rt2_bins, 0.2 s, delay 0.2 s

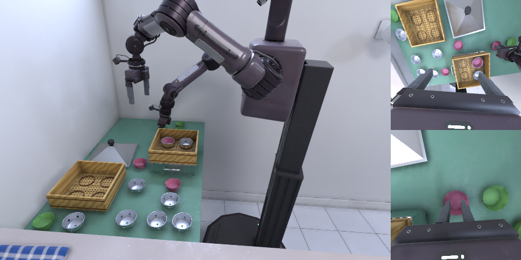R 624 -156 56, 24 6 -97, 26 -97 0, 25. L 560 136 396, 0 0 -100, 0 -100 0, 110. Base. Camera 65 900 715, 26 -84 -47, -95 -32 3

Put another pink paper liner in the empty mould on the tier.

0 128 128 122 128 127 126 170 128 128 128 128 128 128 0 128 128 128
